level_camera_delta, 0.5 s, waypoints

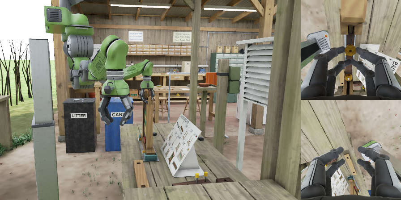R -120 227 837, 1 100 1, -99 1 16, 34, tips 19 -25 147, 18 25 147, -18 24 146, -18 -25 147. L -20 316 1715, 1 100 0, 99 -1 14, 23, tips 18 18 146, 18 -21 146, -18 -6 146, -18 6 146. Base. Camera 1364, 0 18 98, 100 -1 0

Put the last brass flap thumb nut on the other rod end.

R499501500499500501501i500500500m500500500r500501500 L500508500500500500485t500493497i500510497m500509496r500491496 B500500500
